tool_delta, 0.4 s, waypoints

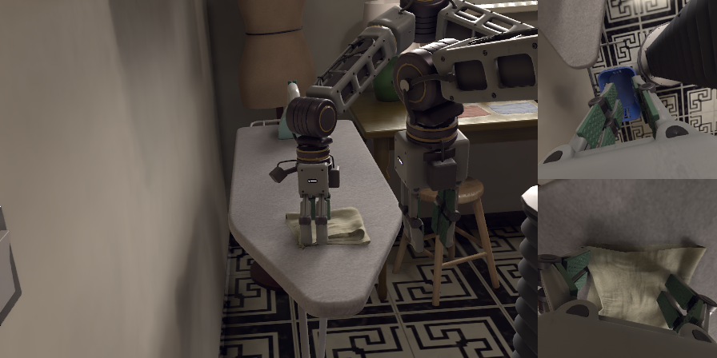R 58 528 1124, -1 100 -4, 13 4 99, 111. L 197 380 791, 3 98 19, 99 -6 12, 28. Camera 1415, -2 34 94, 100 7 0

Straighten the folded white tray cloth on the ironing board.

R500487491500500500499 L499500500500500500500
